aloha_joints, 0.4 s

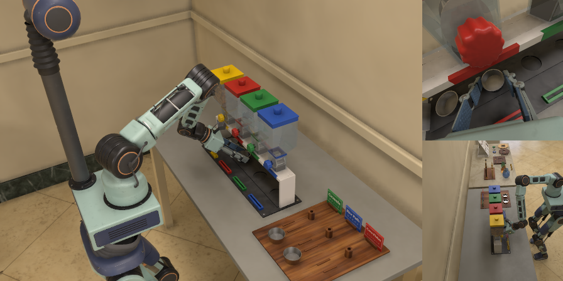R joints -16 70 35 102 59 -69 -35, 571 262 797, 73 -21 -65, -27 -96 1, 56. Torso joints 391. Base. Camera -153 -1119 1945, 32 76 -57, 89 -44 -8
[-0.271, 1.226, 0.610, 1.776, 1.036, -1.200, -0.603, 0.40, 0.391, 0.000, 0.000, 0.000]

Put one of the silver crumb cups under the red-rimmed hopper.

[-0.273, 1.245, 0.597, 1.750, 1.022, -1.186, -0.603, 0.38, 0.391, 0.000, 0.000, 0.000]
